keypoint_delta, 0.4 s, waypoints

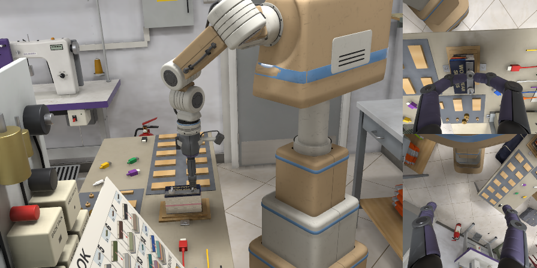R 154 96 1488, 0 100 0, -79 0 -61, 126, tips 0 -74 146, 0 74 147. L -52 526 953, 0 100 0, 4 0 -100, 10, tips 0 14 130, 0 -13 131. Base. Camera 623, -2 38 93, 100 6 0

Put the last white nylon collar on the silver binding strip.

R500500500 L498507501500500510501500489t500495497i500506497 B500500500
